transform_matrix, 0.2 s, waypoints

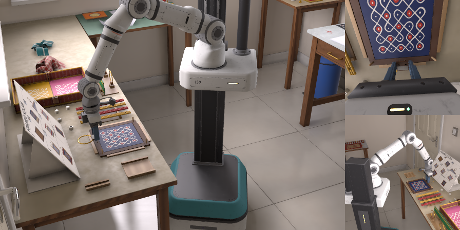R 435 -451 44, -1 1 -100, 87 49 0, 33. Base. Camera 1871 86 1037, -85 -12 -52, -13 99 -2
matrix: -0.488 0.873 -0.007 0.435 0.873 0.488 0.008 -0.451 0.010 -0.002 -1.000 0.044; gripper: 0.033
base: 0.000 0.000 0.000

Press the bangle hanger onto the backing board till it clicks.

matrix: -0.488 0.873 -0.006 0.436 0.873 0.488 0.007 -0.451 0.009 -0.002 -1.000 0.032; gripper: 0.000
